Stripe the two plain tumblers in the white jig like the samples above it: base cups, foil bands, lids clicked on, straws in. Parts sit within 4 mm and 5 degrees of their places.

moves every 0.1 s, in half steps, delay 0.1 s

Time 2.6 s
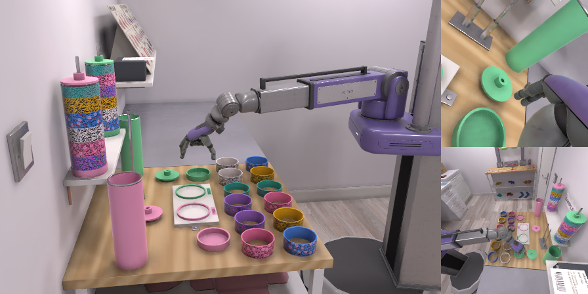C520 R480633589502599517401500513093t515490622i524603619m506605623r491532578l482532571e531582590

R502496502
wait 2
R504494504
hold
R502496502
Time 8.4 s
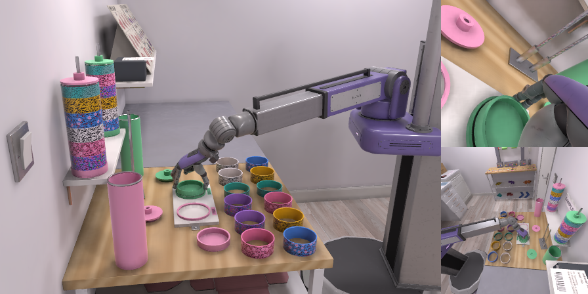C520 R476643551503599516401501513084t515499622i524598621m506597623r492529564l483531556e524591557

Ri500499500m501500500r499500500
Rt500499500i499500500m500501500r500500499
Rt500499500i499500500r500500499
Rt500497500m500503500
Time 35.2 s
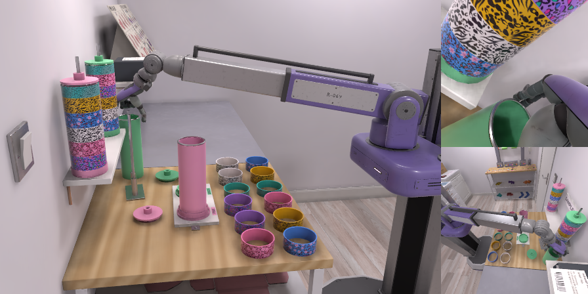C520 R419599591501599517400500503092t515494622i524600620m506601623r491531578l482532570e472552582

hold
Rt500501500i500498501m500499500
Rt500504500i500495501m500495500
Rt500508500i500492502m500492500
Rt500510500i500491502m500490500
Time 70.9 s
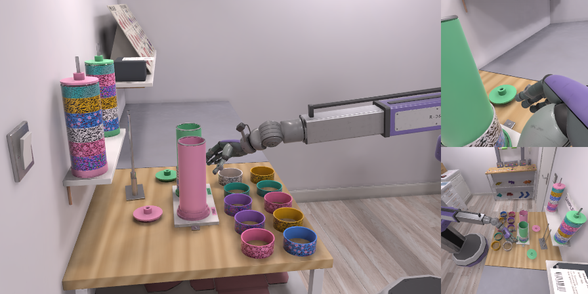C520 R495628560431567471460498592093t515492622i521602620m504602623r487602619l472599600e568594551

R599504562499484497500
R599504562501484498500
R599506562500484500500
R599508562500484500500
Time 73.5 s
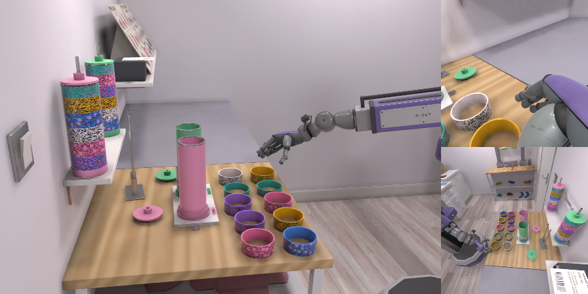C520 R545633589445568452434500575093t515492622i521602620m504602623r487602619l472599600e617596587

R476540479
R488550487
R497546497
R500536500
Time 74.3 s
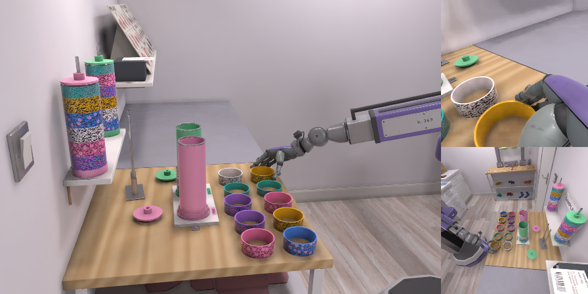C520 R540645585445569452434500575093t515492622i521602620m504602623r487602619l472599600e611606584

Rt500504500i500496501m500494500r500495500l500497502
Ri500496501m500495500r500495500
Rt499504500i500497501m500496500r500495500l500496502
Rt499504500i500499500m500496500
Rt500504500r500498500
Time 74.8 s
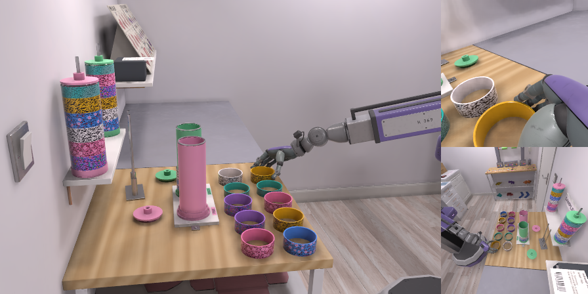C520 R540645585445569452434500575086t515496622i521598621m504597623r488596620l472595602e611606584

Rt500502500i500501500m501500500r500498500l500499501
Rt500507501i500497501m500499500
Rt501513501i500494501m500497500
Rt501515501i500492502m500496500
Rt501515500i500491502m500494500r500499500l500499500
Rr500498500
Rl500498501
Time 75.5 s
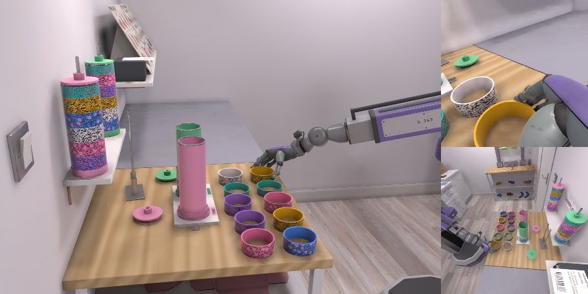C520 R540645585445569452434500575082t515500623i521598621m504595623r488594619l472593603e611606584

hold
Rr500499500
hold
R502488501
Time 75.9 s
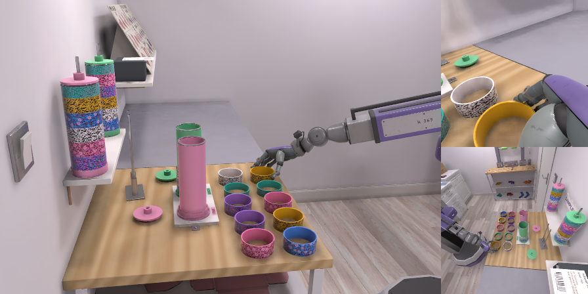C520 R540645585445569452434500575082t515499622i521597621m504595623r488592619l472591603e611606584

R502470501
R498446499
R495424496
R485412488
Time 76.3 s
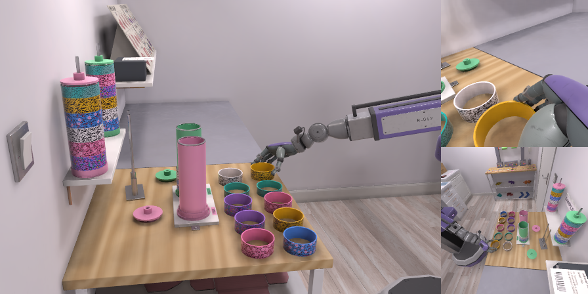C520 R540640585445569452434500575082t515499622i521597621m504595623r488592619l472591604e611602584

R469406479
R455408472499502502500
R449408470
R448408467499502502500
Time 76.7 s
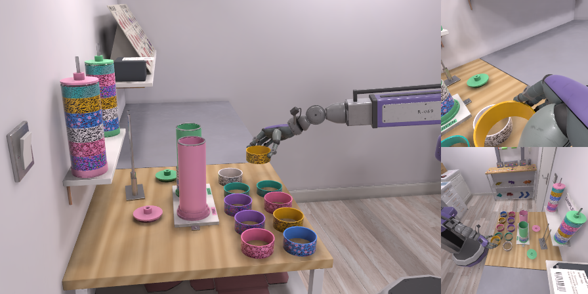C520 R534622581445569453435500576082t515499622i521597621m504595623r488592619l472591604e606587580

R447410469500502500500
R446408466500502500500
R446408466499502502500
R444410466499504502500
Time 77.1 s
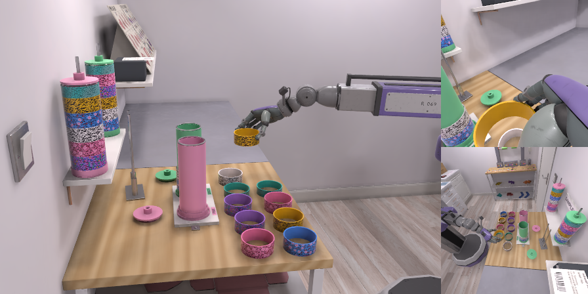C520 R525606575445569453436500577082t515499622i521597621m504595623r488592619l472591604e596572575

R440414465499506502500
R433424462499508502500
R425432459499512502500
R418448455499516502500
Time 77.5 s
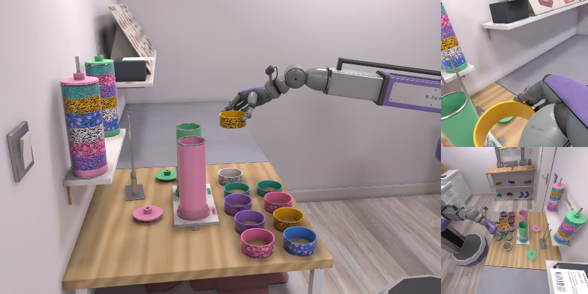C520 R510586567443569456439500579082t515499622i521597621m504595623r488592619l472591604e583557567

R413462453499522502500
R410482454499524502500
R408494455499526502500
R420504462499524502500
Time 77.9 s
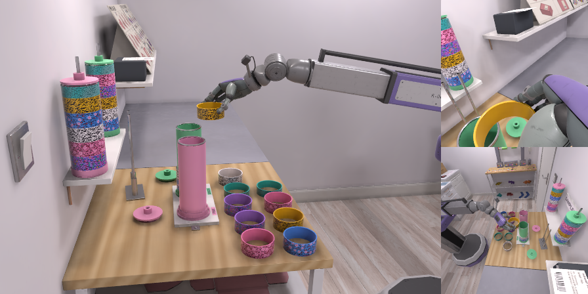C520 R492578558437569464451501587082t515499622i521597621m504595623r488592619l472591604e565551554

R440508471499520502500
R465506484500514500500
R486500493
hold
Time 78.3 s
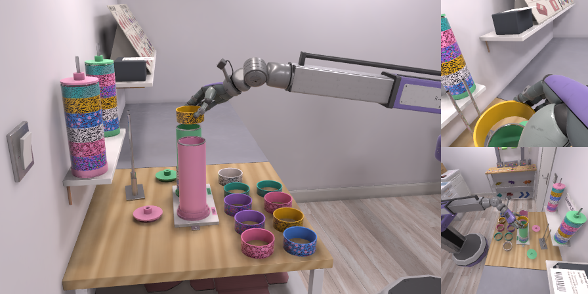C520 R479580552432568473464501593082t515499622i521597621m504595623r488592619l472591604e550552543

R503498503499500502500
hold
hold
hold
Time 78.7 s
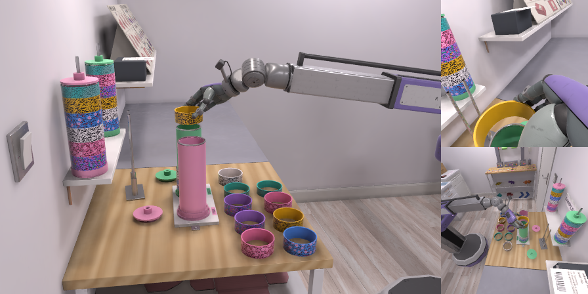C520 R478580551432568474464500593082t515499622i521597621m504595623r488592619l472591604e550552542

hold
hold
R503496503
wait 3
R500508500
R497520501499500502500
R497526501
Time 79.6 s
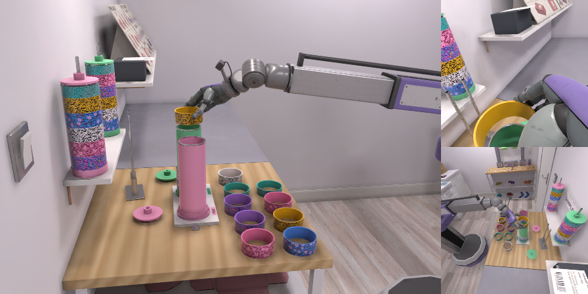C520 R478581552431568474464500593082t515499622i521597621m504595623r488592619l472591604e550552542

R501526503
R502530501
R502536501
R502554501
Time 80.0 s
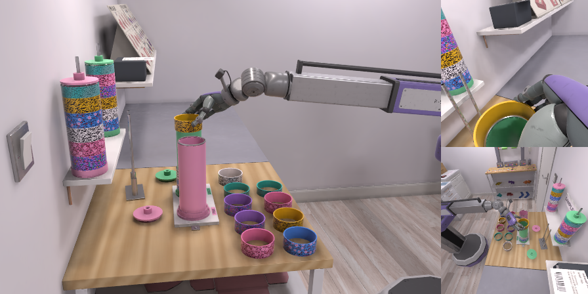C520 R478587552431567473464500593082t515499622i521597621m504595623r488592619l472591604e550558542

R504572501
R502586501
R501590503
R501586503
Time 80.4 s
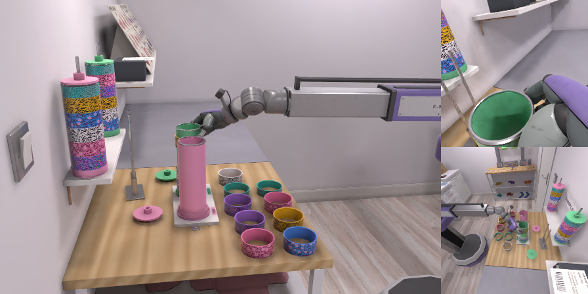C520 R478603551431567473464500593082t515499622i521597621m504595623r488592619l472591604e550570542

R502574501i499493501
R502556501
R502538501t501512501i500495501m500496500
R503518503t500504500i500498500m500499500
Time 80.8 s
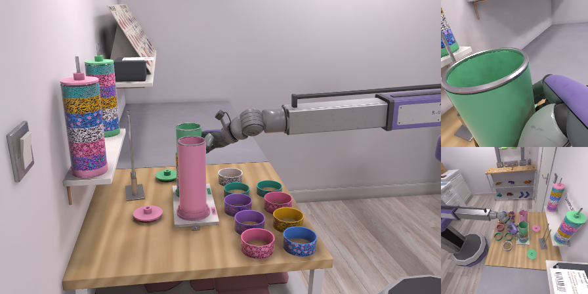C520 R478618551431567473464500593081t515500622i520597621m504595623r488592619l472591604e550584542

Rt500499500i501500500m501500500
Rt500499500i500501500m500501500r500501500l500501500
R502496501t500499500r500502500
Rt500499500i500501500m500501500l500502499
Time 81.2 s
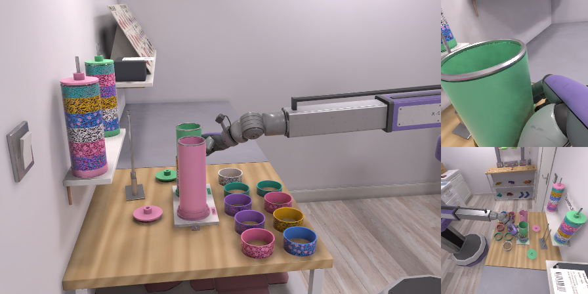C520 R478619552431567473464500593085t515498622i521599621m504596623r488592619l472591603e550586542

Rt500497500i500502499m500503500r500504500l500503499
Rt500494500i500504499m500506500r500507500l500506497
Rt500496500i500503499r500509500l500507497
Ri500501500
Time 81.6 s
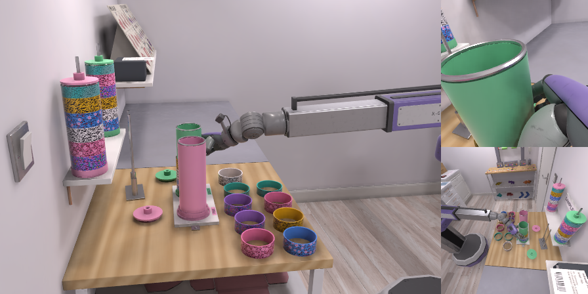C520 R478619552431567473464500593092t515494622i521601620m504600623r488598620l472596601e550586542

Ri500499500r500503500
hold
hold
R521494507
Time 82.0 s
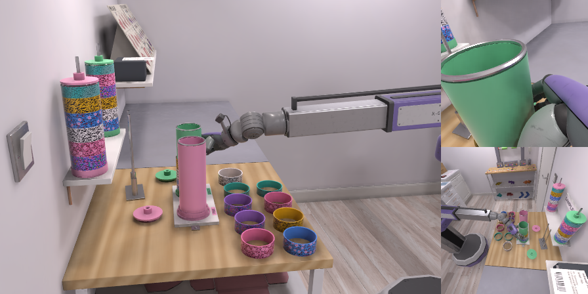C520 R478619552431567473464500593093t515493622i521601620m504602623r488603620l471600600e550586542

R542494513
R571498503
R587508486
R596516461
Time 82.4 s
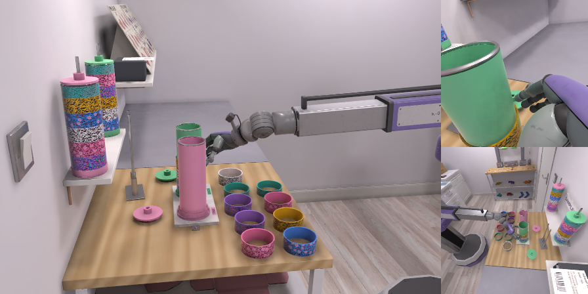C520 R488619552431567473464500593093t515493622i521601620m504602623r488603620l471600600e557586543

R591524445500498500500
R587526431
R587526426
R582522423500498500500
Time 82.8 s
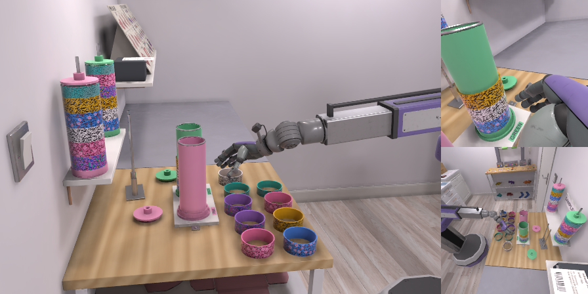C520 R504623542431567473464500593093t515493622i521601620m504602623r488603620l471600600e576590535

R577520419
R573520413501498498500
R569516412501496498500
R563514410
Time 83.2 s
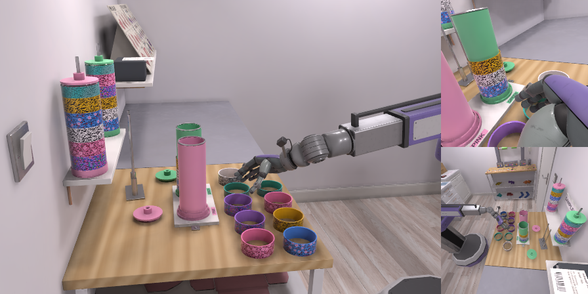C520 R522629523431567473463499593093t515493622i521601620m504602623r488603620l471600600e591594522

R555512413
R542510428499498497500
R529504447
R514500473
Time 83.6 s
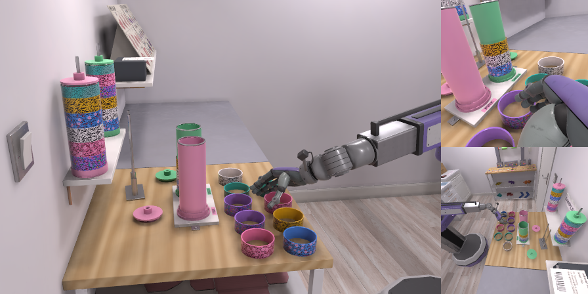C520 R531631508432568472462499592093t515493622i521601620m504602623r488603620l471600600e601596508

R505498493500498500500
hold
R501498503
hold
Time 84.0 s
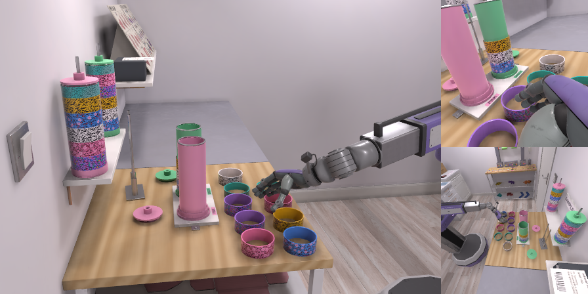C520 R533631504433568471461500592093t515493622i521601620m504602623r488603620l471600600e603596505

R494500500
R481504493
R468512489
R460522486
R463534489
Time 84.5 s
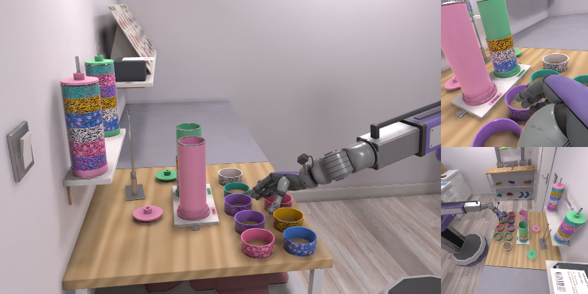C520 R530633503433568471460500592093t515493622i521601620m504602623r488603620l471600600e599597504

R479546493
R492550497
R498540499
R499526502
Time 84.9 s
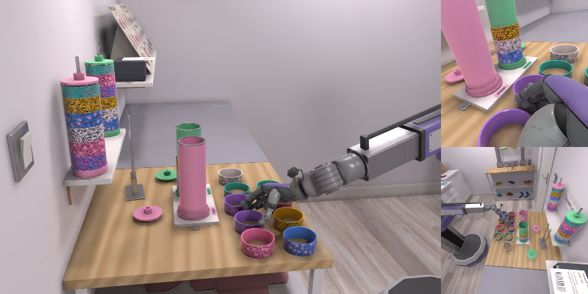C520 R524642501432568471460500592093t515493622i521601620m504602623r488603620l471600600e594605501

R501510503
hold
hold
Rt500503500m500496500r500497500l500498501
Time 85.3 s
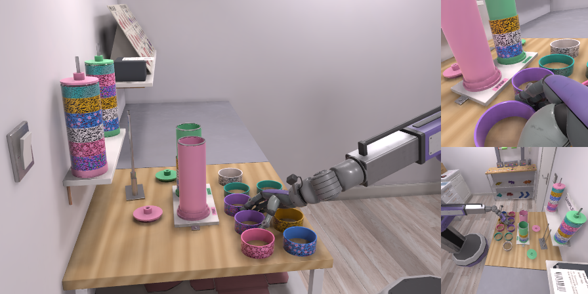C520 R524645501433568471461500592093t515493622i521601620m504602623r488603620l471600600e593608501

Rt500504500i500496501m500495500r500495500l500497502
Rt500504500i500493502m500495500
Rt500504500m500495500r500496500
Rt500504500r500496500l501497501
Ri500487502m500499500r500495500l501495502
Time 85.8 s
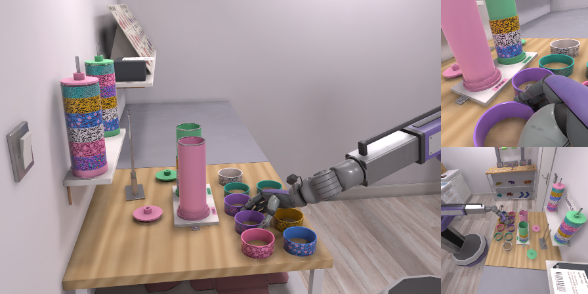C520 R524645501433568471461500592085t515496622i521596621m504596623r488597620l471597601e593608501

Rt500509501i500484502m500499500r500492500l501493503
Rt500510501r500491500l500492503
Rt500508501i499489501
Rt500508501l500497501
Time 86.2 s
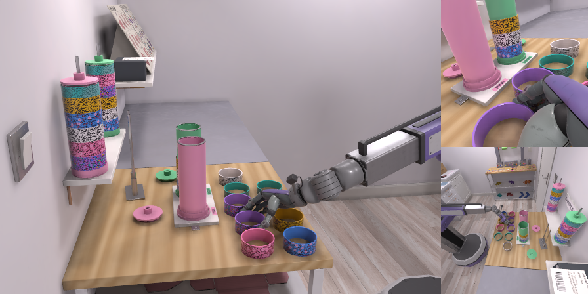C520 R524645501433568471461500592083t515496622i521593622m504595623r488591620l472591604e593608501

Rm500501500
Rt500511501m500500501
Rt500515501i500490501m500499500
R501496503t500519500i500487501m500497500
R501478503t500519501
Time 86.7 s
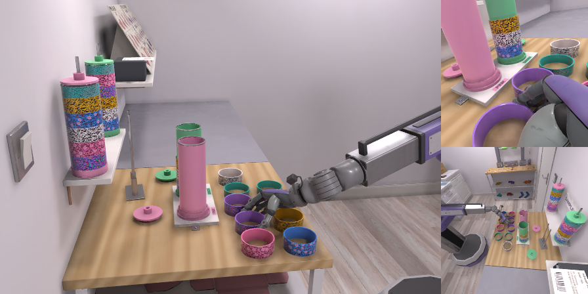C520 R524645501433568471461500592083t515495622i521592622m504595623r488586620l472586605e593608501

R501456503t501516501m500499500
R500432506t501513501i499488502m500501500
R497416514t501511500r500499500
R490404528i499489501
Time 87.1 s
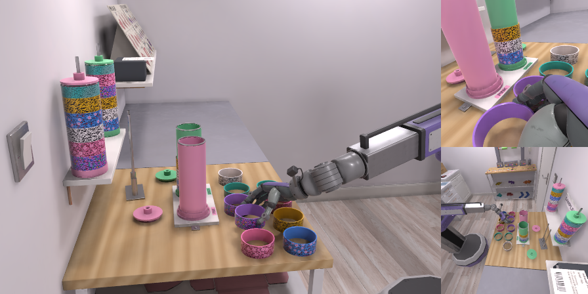C520 R524638501433568471461500592082t515497622i521593622m504593623r488587620l472586605e594601502

R486400542t501516500i499486501m500499500
R480400550t501517500i499485501r500498500
R479402554t500516500
R478402556t500513501i500486502
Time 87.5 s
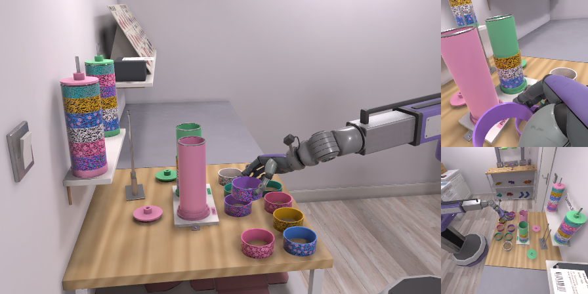C520 R521618508433568471461500592081t516497622i521594622m504594623r487587620l472586605e591585508

R478404556t500511501i500487502m500500501r500499500
R473404559499502502500t500509500i500488501m500501500
R468408561t500513501m499500500
R459416564t501517501i499486502m500499500r500498500
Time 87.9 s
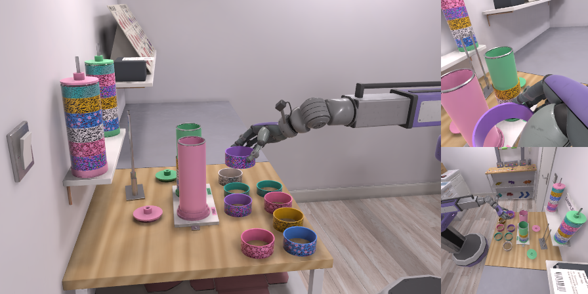C520 R516599519433568471461500592082t515496622i521593622m504594623r487587619l472586605e587568517

R450424565t501518501m500498500
R438436568499502502500t501517501
R429446571499504502500
R421464570
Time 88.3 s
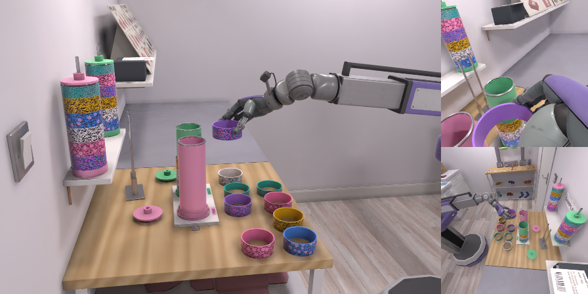C520 R506583532432568471461500592082t515496622i521593622m504593623r487586619l472586605e577555528

R415476568
R414490564501504503500
R419500557
R434506543
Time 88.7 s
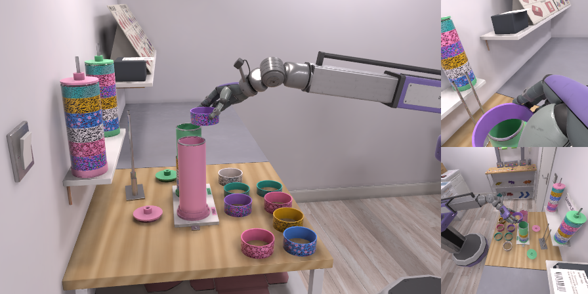C520 R489578546432568473463500593082t515496623i521593622m504592623r487586619l472586605e560551538

R453506532
R478502516
R494500506
hold
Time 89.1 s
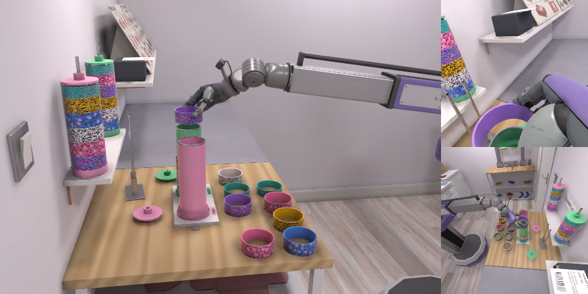C520 R478580553431567474464500593082t515496623i521593622m504592623r487586619l472586605e550552543

R502498501500502500500
hold
hold
R504508501499500502500
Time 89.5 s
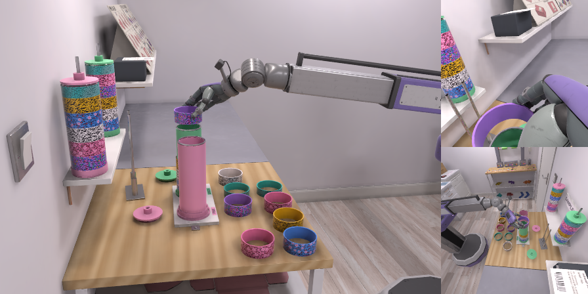C520 R478580553431567474465499594082t515496623i521593622m504592623r487586619l472586605e549552543

R504520501
R502526501
R502528501
R502530501
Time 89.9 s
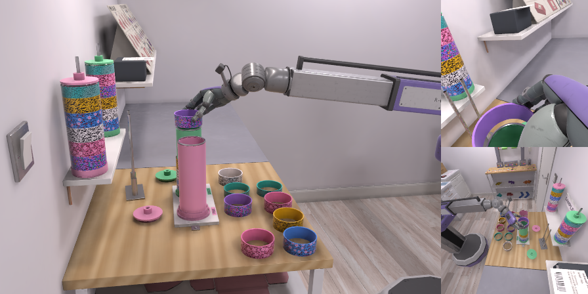C520 R478583552430567474465499594082t515496623i521593622m504592623r487586619l472586605e550555543

R502538501
R502558501
R502574501
R501578503
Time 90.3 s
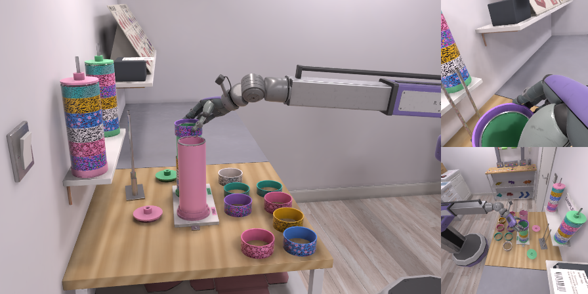C520 R478592552430567474465499594082t515496623i521593622m504592623r487586619l472586605e550563543

R501574503
R504556501
R504538501t501513501i499491501r501499500
R502518501t500505501i500497501
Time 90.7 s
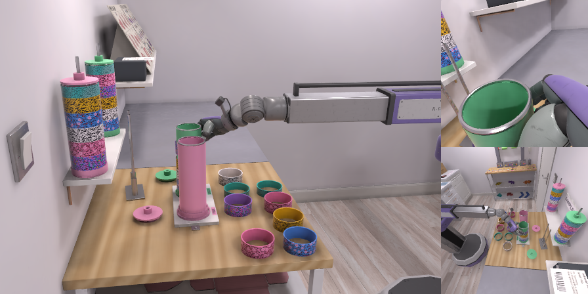C520 R478607552430567474465499594082t515496623i521593622m504592623r487586619l472586605e550576543

Rt500499500i500501500m500501500r500501500
R502498501l500501500
Ri500501500m500502500r499502500
Rt500499500m500502500l500502499
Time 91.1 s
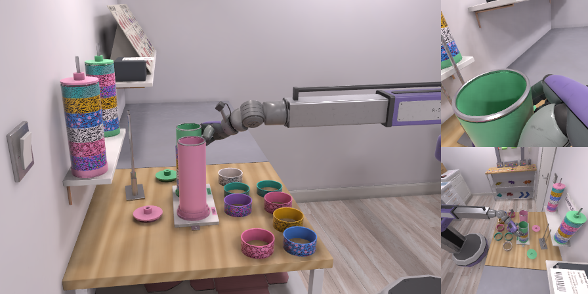C520 R478610552430567474465499594085t515494622i521595622m504593623r487587619l472587605e550579543

Rt500498500i500502499m500504500r500504500l500503499
Ri500503499
hold
Rt500499500i500504499m500504500r500504500l500504498
Rt500499500i500504499m500505500r500507500l500507497
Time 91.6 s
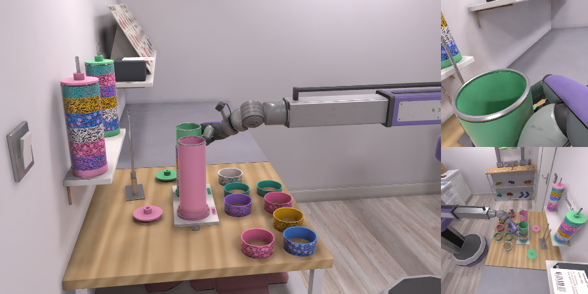C520 R478610552430567474465499594090t515492622i521597621m504597623r487591619l472590604e550579543

Rr500507500l500508496
Rt500501500r500506500l500506497
Rr500505500l500504498
Rr500504500
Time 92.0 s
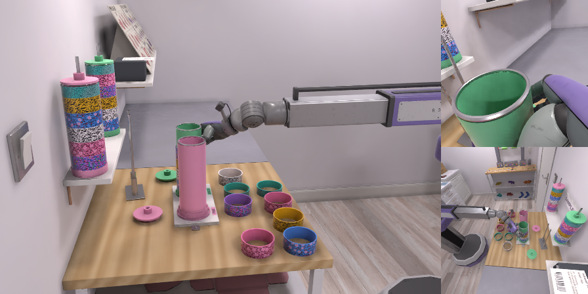C520 R478610552430567474465499594093t515492622i521601620m504602623r487598620l472598600e550579543

hold
R513496506
R532492511
R557496507
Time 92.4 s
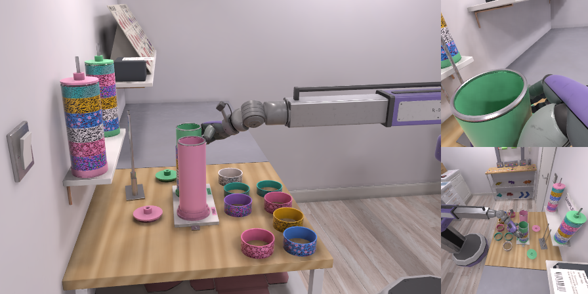C520 R479610553430567474465499594093t515493622i521601620m504602623r487602620l472600599e551578543

R580504490
R592514466
R591522445
R586530430
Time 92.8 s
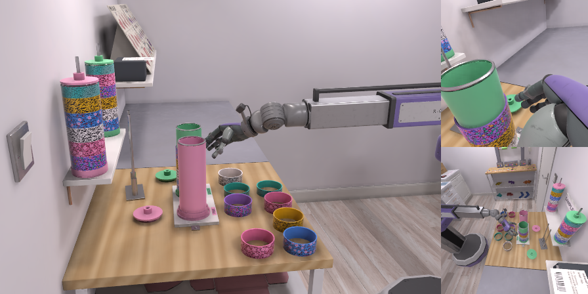C520 R495611549430567474465499594093t515493622i521601620m504602623r487602620l472600599e565579541

R581532424
R579530417
R574528414
R569528410
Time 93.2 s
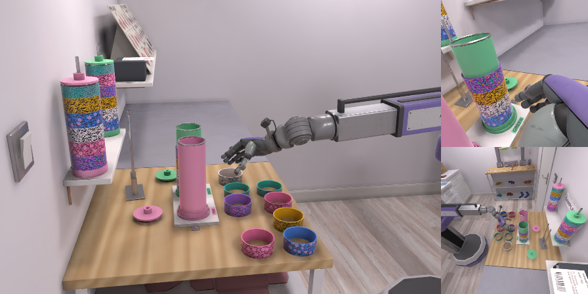C520 R511618533430567474465499594093t515493622i521601620m504602623r487602620l472600599e581585529

R564526408
R561526405
R555524403499498497500
R548524398
